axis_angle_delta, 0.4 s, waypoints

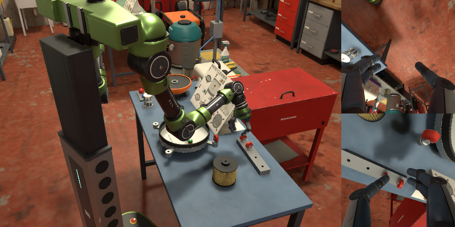R 573 -300 146, 0 8 -100, -10 99 8, 37, tips 0 -28 145, 12 27 147, -12 27 147. L 300 609 270, 13 8 -99, -42 91 2, 74, tips 0 46 146, 12 -45 147, -12 -45 146. Base. Camera -536 -1009 1099, 56 62 -55, 73 -68 -2

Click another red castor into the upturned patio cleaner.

right position: 4.5 -4.4 -3.1; rotation: -0.05 0.01 -1.00 33.4; gripper: 3.7; thumb: 0.0 0.1 -0.1; index: 0.0 0.0 0.0; middle: 0.0 0.0 0.0
left position: 0.0 0.0 0.0; gripper: 7.5; thumb: 0.0 0.0 0.0; index: 0.0 0.0 0.0; middle: 0.0 0.0 0.0
base: 0.0 0.0 0.0
